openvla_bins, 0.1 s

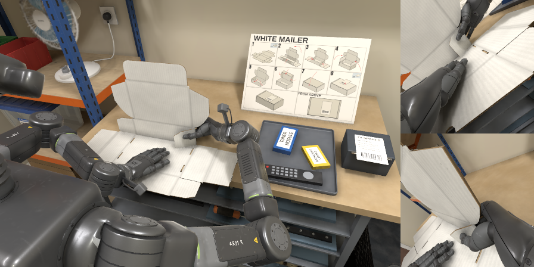R -48 0 914, -90 35 26, 1 -58 81, 23, tips 14 31 123, 21 69 125, 4 69 125, -12 68 122, -28 70 109. L -158 153 892, 21 57 79, -42 79 -46, 29, tips 55 -104 74, 27 -143 97, 4 -154 101, -17 -145 98, -40 -122 87. Base. Camera 1470, -7 -78 -62

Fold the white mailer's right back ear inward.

129 128 127 128 125 126 56 128 127 128 128 128 128 128 128 128 128 129 128 128 129 128 128 128 128 128 128 128 38 128 128 128 128 128 128 127 129 128 128 128 128 128 128 128 128 128 128
